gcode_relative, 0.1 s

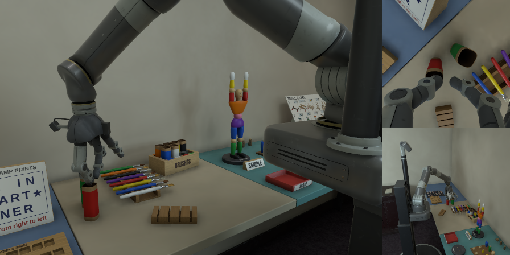R 452 507 124, 7 -5 -100, 79 -60 9, 12, tips 0 -19 176, 30 124 157, 0 16 178, -30 124 157. Base. Camera -312 593 403, 87 -45 -20, -46 -89 0

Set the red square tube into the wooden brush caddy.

G91 G1 X-0.1 Y-0.6 Z-5.7 A0.0 B0.0 C0.0 S12.1
